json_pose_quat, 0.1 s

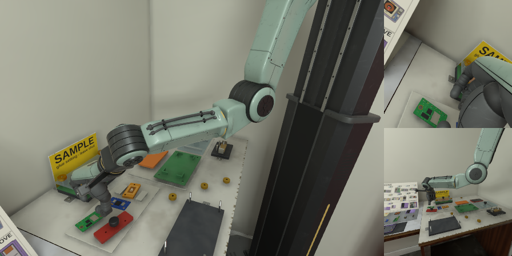R 594 47 65, 3 -3 -100, 71 -70 4, 28, tips 23 24 128, 22 89 130, 8 53 90, -13 48 80. Base. Camera 456 515 496, -23 -89 -40, -97 23 6
{"arm": {"position": [0.594, 0.047, 0.065], "rotation": [0.021, 0.922, 0.386, 0.007], "gripper": 0.028, "thumb": [0.023, 0.024, 0.128], "index": [0.022, 0.089, 0.130], "middle": [0.008, 0.053, 0.090], "ring": [-0.013, 0.048, 0.080]}, "base": [0.000, 0.000, 0.000]}

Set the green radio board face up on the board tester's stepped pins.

{"arm": {"position": [0.594, 0.051, 0.050], "rotation": [0.021, 0.925, 0.378, 0.009], "thumb": [0.022, 0.023, 0.129], "ring": [-0.013, 0.048, 0.081]}}
